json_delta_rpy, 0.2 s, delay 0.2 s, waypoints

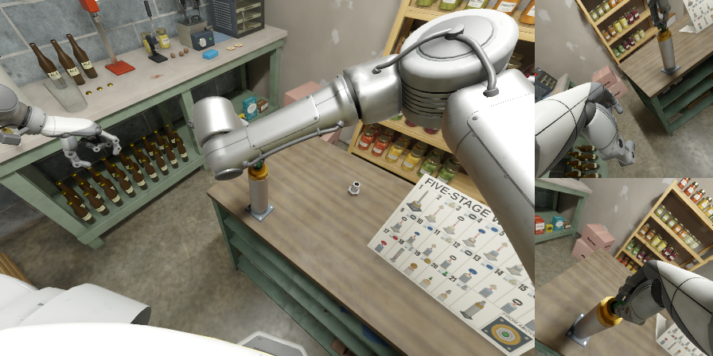R 552 181 257, 5 -5 -100, 93 -36 7, 5, tips 16 38 134, 25 59 135, 7 58 135, -11 45 63. L 434 600 252, -4 -6 -100, -86 50 0, 37, tips 13 -14 128, 16 -88 129, 7 -47 80, -11 -43 71. Base. Camera 129 27 708, 62 18 -76, 28 -96 0

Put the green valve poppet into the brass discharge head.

{"right": {"position": {"x": 0.0, "y": 0.0, "z": -10.0}, "rotation": {"roll": 0.3, "pitch": 0.2, "yaw": 0.0}, "grip": 0.00, "thumb": {"thumb_x": -0.9, "thumb_y": 6.0, "thumb_z": -1.4}, "index": {"index_x": -0.6, "index_y": -3.1, "index_z": -0.9}, "middle": {"middle_x": -0.1, "middle_y": -2.2, "middle_z": -1.1}, "ring": {"ring_x": 0.0, "ring_y": 0.4, "ring_z": -1.2}}, "left": {"position": {"x": -0.1, "y": 0.3, "z": -0.6}, "rotation": {"roll": 0.0, "pitch": -0.1, "yaw": -0.7}, "thumb": {"thumb_x": -0.1, "thumb_y": 0.1, "thumb_z": 0.0}, "middle": {"middle_x": 0.0, "middle_y": -0.1, "middle_z": -1.0}, "ring": {"ring_x": 0.0, "ring_y": -0.3, "ring_z": -0.8}}, "base": {"forward": 0.5, "left": -0.4, "turn_left": 0.0}}
